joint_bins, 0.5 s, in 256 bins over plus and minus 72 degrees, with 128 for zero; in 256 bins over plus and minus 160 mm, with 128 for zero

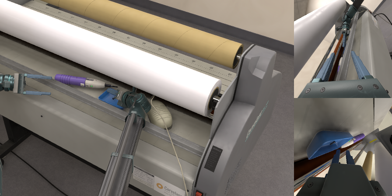R joints -21 170 175 -120 49 -31, 834 304 58, 37 85 -38, -63 53 57, 19. L joints 48 145 152 83 -102 38, 655 498 120, 58 -80 -11, -57 -30 -77, 54. Torso joints 517. Camera -238 -508 1145, 66 39 -64, 53 -85 3

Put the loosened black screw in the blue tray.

130 121 121 158 130 149 61 128 128 128 128 128 128 171 128
